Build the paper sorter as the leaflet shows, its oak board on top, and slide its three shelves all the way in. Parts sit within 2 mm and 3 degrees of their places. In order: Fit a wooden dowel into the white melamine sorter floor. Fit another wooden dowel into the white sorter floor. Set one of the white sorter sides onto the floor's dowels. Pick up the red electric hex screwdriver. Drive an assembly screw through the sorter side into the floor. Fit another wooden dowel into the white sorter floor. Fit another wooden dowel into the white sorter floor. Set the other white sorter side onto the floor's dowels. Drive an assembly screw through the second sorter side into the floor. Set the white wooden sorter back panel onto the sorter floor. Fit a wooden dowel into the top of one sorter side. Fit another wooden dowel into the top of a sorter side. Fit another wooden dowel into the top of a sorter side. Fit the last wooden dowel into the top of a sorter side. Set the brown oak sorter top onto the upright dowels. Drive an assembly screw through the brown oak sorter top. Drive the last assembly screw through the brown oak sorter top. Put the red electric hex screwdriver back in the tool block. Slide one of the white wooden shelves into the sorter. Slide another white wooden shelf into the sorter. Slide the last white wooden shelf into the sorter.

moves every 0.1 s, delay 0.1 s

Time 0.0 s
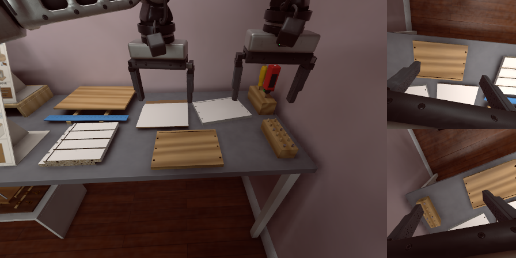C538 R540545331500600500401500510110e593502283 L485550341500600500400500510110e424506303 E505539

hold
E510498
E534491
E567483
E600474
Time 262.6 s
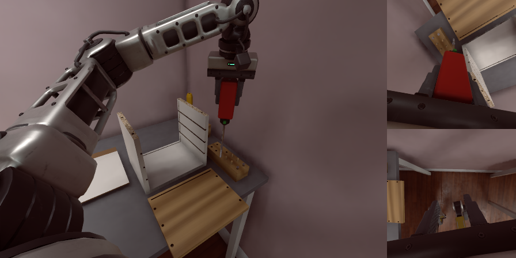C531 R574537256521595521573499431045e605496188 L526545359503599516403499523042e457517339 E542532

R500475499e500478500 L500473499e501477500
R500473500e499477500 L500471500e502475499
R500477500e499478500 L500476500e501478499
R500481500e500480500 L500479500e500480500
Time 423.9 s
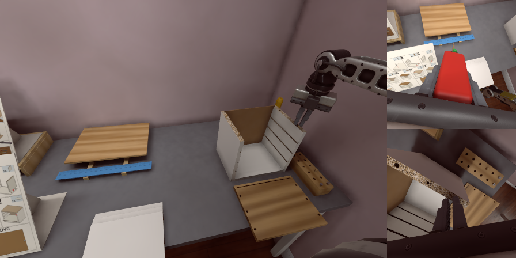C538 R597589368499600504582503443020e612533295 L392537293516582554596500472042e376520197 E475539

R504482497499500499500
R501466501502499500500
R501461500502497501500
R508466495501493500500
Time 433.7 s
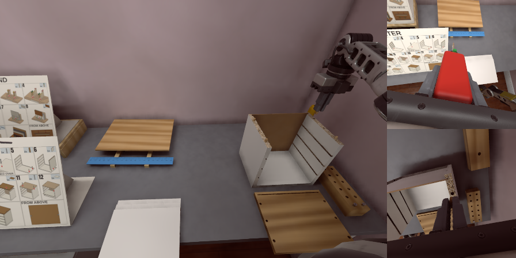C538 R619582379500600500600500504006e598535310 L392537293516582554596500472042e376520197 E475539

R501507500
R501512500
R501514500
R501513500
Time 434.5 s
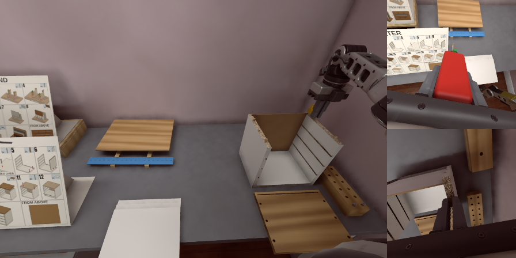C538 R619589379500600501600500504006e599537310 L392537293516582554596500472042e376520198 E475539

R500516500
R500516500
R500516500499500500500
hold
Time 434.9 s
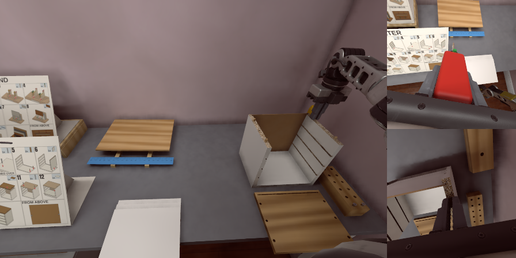C538 R620591380500600501600500504006e599538311 L392537293516582555596500472042e376520198 E475539

hold
hold
R501502502500500500500
hold
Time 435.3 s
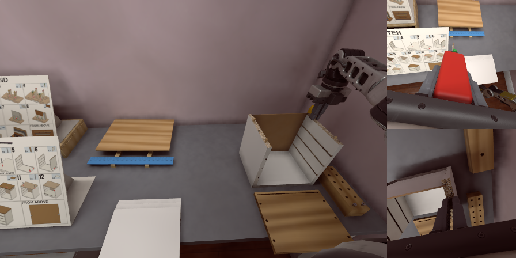C538 R620591380500600501600500504006e599538310 L392537293516582554596500472042e376520198 E475539

hold
hold
R500500500
hold
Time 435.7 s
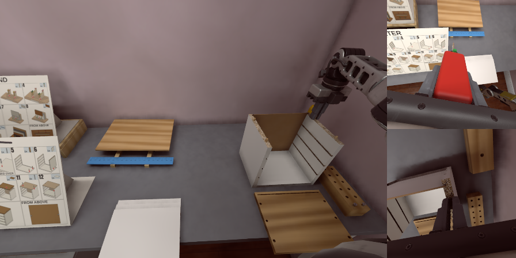C538 R620591380500600502600500504006e599538310 L392537293516582554596500472042e376520197 E475539

hold
hold
hold
R500500500500500500512
hold
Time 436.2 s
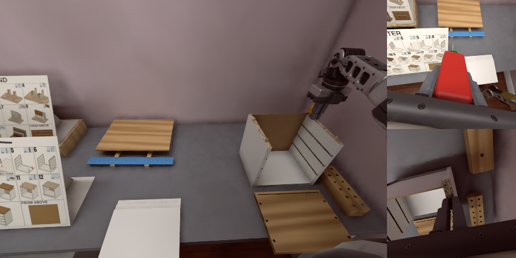C538 R619591380500600502600500504006e599538310 L392537293516582554596500472042e376520197 E475539

hold
hold
R500499499499500500500
R500497498
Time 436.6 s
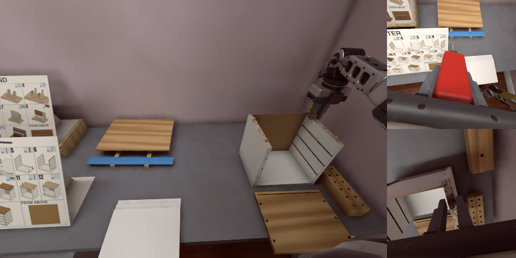C538 R619591380500600502600500504018e599538309 L392537293516582554596500472042e376520197 E475539

R499491498500500500500
R500485499501501500500
R500485499
hold
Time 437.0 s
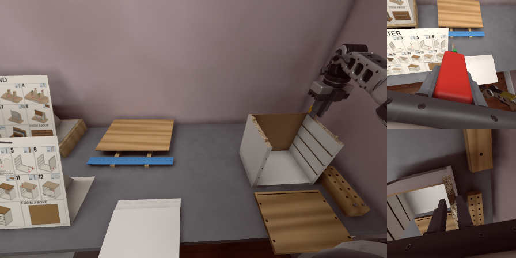C538 R619588379500600502600500503018e600537309 L392537293516582554596500472042e376520197 E475539

hold
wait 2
R500500500
hold
hold
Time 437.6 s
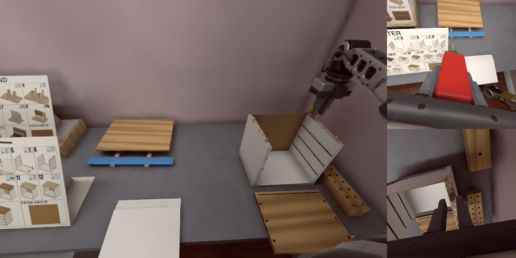C538 R619586379500600502600500503018e600536308 L392537293516582554596500472042e376520197 E475539

R500500500501500500482
hold
hold
R500501500
R500505500
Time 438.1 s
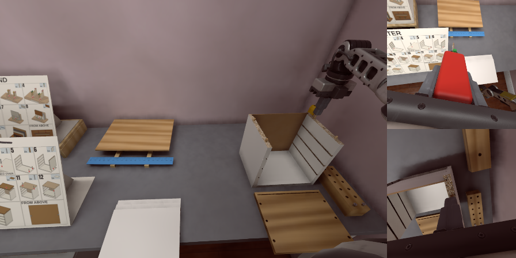C538 R619586379500600502600500503000e601537308 L392537293516582554596500472042e376520197 E475539

R500509500
R500512500
R500518500
R501522500
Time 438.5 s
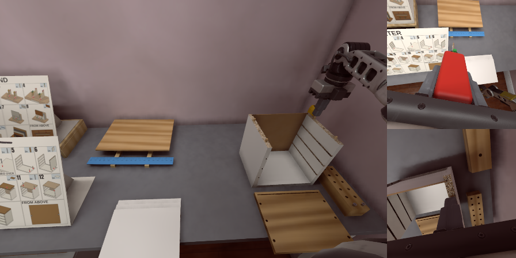C538 R619587380500600504600500503000e601537308 L392537293516582555596500472042e376520198 E475539

R501521500
hold
R502520500
R502520501
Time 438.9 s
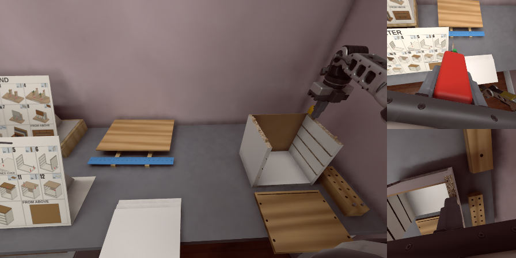C538 R619588380500600504600500503000e602538308 L392537293516582555596500472042e377520198 E475539

R502521501
hold
R502521501
R502521501
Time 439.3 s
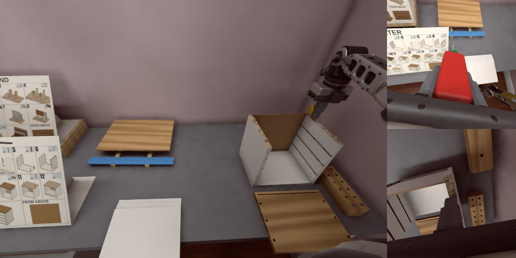C538 R619589380500600504600500503000e602538308 L392537293516582555596500472042e377520198 E475539

hold
hold
hold
R501521500497499500500
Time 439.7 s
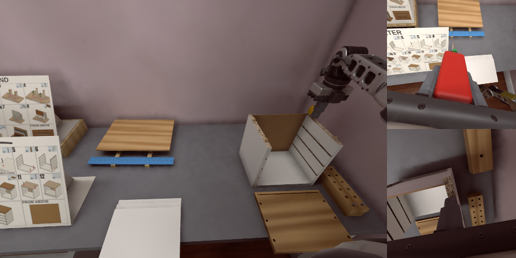C538 R619589380500600505600500503000e602538308 L392537293516582555596500472042e377520198 E475539

hold
hold
R501507502499500500500
R501506501498500500500
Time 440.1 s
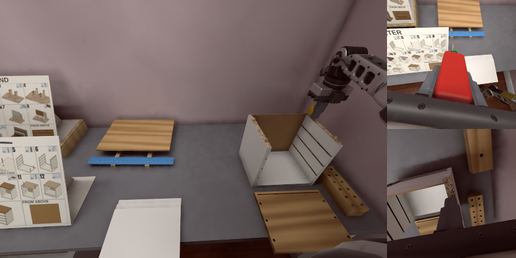C538 R619589380500600504600499503000e602538309 L392537293516582555596500472042e377520198 E475539

R501495501499500500500
R500480499501500500500
R496470496
R491471491501500500500
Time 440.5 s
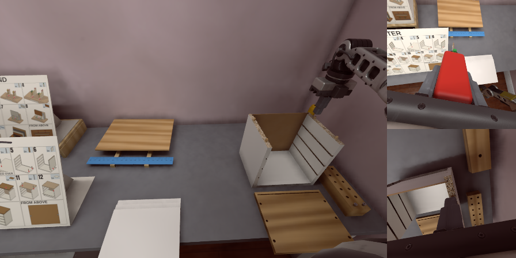C538 R619583379500600504600500503000e602536307 L392537293516583554596500472042e376520197 E475539

R483481483501500500500
R475491474
R466497464
R459500458
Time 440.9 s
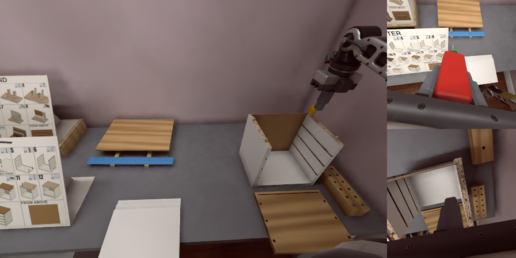C538 R610576370501600505600499503000e610534298 L392537293516582554596500472042e376520197 E475539

R456501455
R456501455
R456501455
R457501456
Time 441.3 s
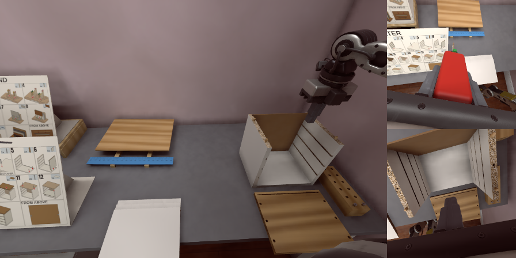C538 R591576352501600506600499503000e618529284 L392537293516582554596500472042e376520197 E475539

R462501461
R468501468
R477501477
R486501486
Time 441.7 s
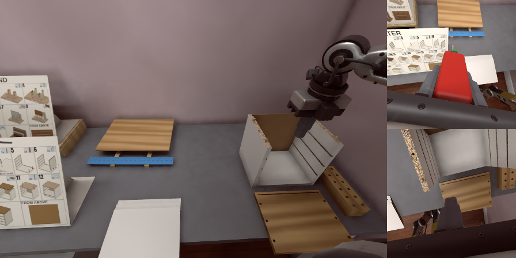C538 R576576336501600505600499503000e621526278 L392537293516582554596500472042e376520197 E475539

R494500494
hold
hold
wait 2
B499500499
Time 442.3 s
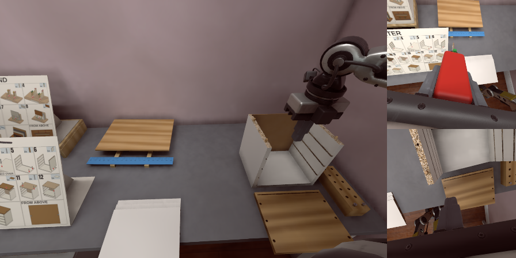C538 R573576334500600505600500503000e621526277 L392537293516582554596500472042e376520197 E475539

B494500492
B484500478
R502500498 L502498499 B473501461
B463502448
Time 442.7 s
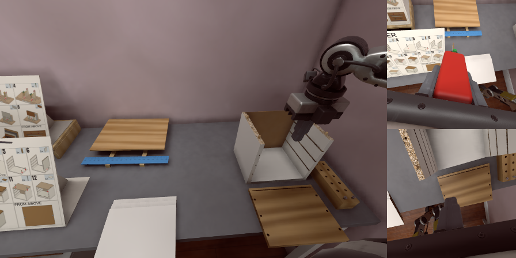C538 R573576334501600505600499503000e620526280 L392537293516583554596500472042e376520196 E475539

R502500498 L502498499 B455502438
B451503432
R501500499 B450503429
B451503431
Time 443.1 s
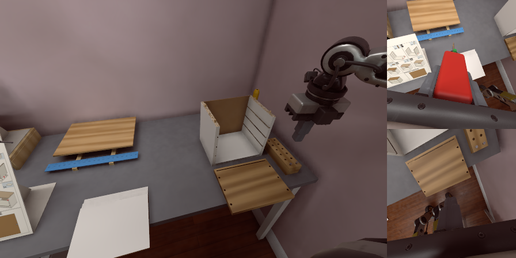C538 R573576334500600505600500503000e618526282 L393537293516583554596500472042e375520196 E475539

B455503437
B462502447
B472501460
R498500502 B483501475
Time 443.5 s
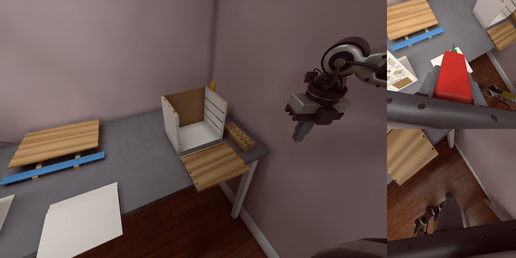C538 R573576334500600505600500503000e619526280 L393537293516582554596500472042e375520197 E475539

hold
R498500502 L498500500
hold
hold
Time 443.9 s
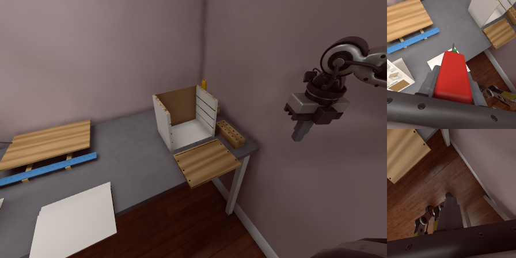C538 R573576334500600505600500503000e621526277 L392537293516582554596500472042e376520197 E475539

R501500499
hold
hold
R496504502501500503540
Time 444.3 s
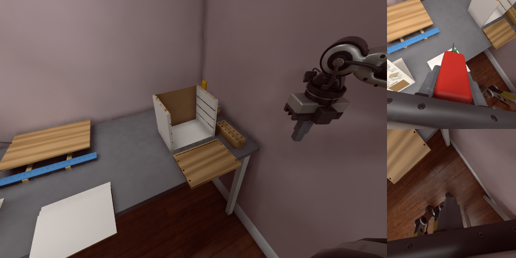C538 R573576334500600505600500503000e621526277 L392537293516582554596500472042e376520197 E475539

R492509504503501507540
R483518509505503512540
R474527513506503517511
R466535518507505521500
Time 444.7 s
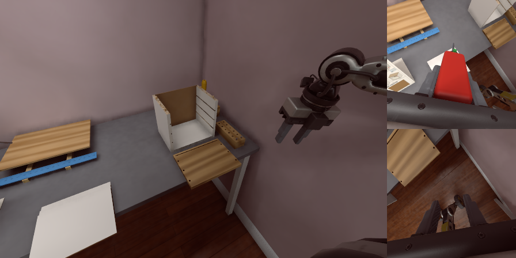C538 R568582337488599510599512501045e621526276 L392537293516582554596500472042e376520197 E475539

R461538521508507524500
R460539521509509525500
R461539520509510525500
R463540518508511525500
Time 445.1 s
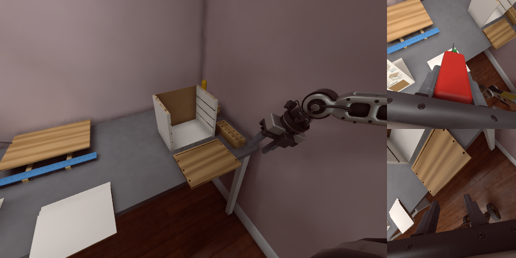C538 R552599346457587525589545494045e620528279 L392537293516582554596500472042e376520197 E475539

R467540515508512525500
R473538512508513523500
R478536509508514521500
R481536505508515521500
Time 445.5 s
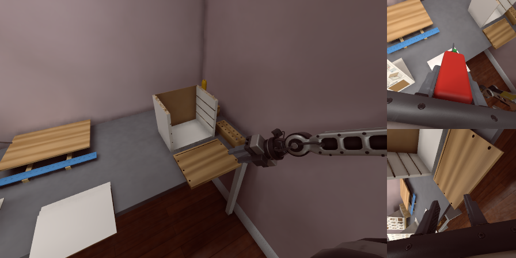C538 R538615352437564544566574487045e616535288 L392537293516582554596500472042e376520197 E475539

R484537502508516522500
R488537498508516522500e481547510
R493537494509518520500e478552504
R497536490510518519500
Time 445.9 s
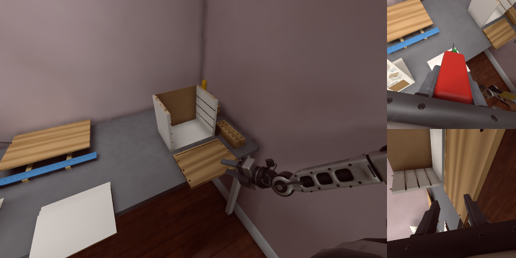C538 R532631353434537565537592485045e609551295 L392537293516582554596500472042e376520197 E475539

R499533488510519519500
R499527490510517517500
R498520494510515514500
R497512499507512510500
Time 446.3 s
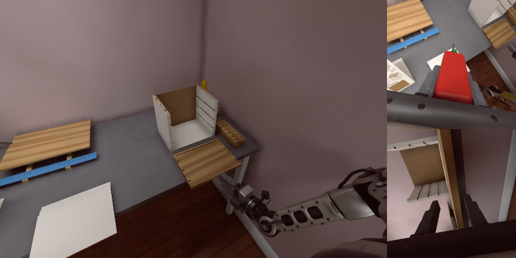C538 R531644349447509584509599494045e598574292 L392537293516582554596500472042e376520197 E475539

R497505502504508506500
R499501504502504503500
hold
hold
